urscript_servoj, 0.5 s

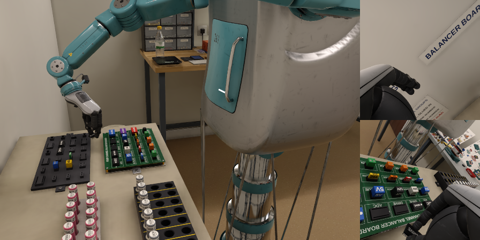R joints 81 29 -124 51 -33 72 54, 445 -244 68, -3 1 -100, -60 80 2, 4, tips 15 33 125, 16 59 126, 7 45 63. L joints 99 -4 -56 72 48 -109 59, 517 -36 506, 0 0 -100, -100 0 0, 96, tips 15 12 123, 21 -106 124, 4 -106 125. Torso joints 444. Base. Camera 397 654 476, -23 -89 -39, -97 25 0
servoj([1.4071, 0.5090, -2.1717, 0.8926, -0.5759, 1.2507, 0.9374]) # right
rq_move(244) # right
set_thumb([0.015, 0.033, 0.125]) # right
set_index([0.016, 0.059, 0.126]) # right
set_middle([0.007, 0.045, 0.063]) # right
servoj([1.7334, -0.0618, -0.9766, 1.2639, 0.8328, -1.9097, 1.0289]) # left
rq_move(0) # left
set_thumb([0.015, 0.012, 0.123]) # left
set_index([0.021, -0.106, 0.124]) # left
set_middle([0.004, -0.106, 0.125]) # left
set_torso([0.444])
set_base([0.000, 0.000, 0.0000])

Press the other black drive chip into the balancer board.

servoj([1.3974, 0.3788, -2.1673, 1.0295, -0.9241, 1.4468, 0.5687]) # right
rq_move(255) # right
set_thumb([0.017, 0.044, 0.121]) # right
set_index([0.018, 0.048, 0.123]) # right
servoj([1.7329, -0.0628, -0.9771, 1.2635, 0.8323, -1.9091, 1.0294]) # left
set_base([0.000, 0.000, -0.0004])
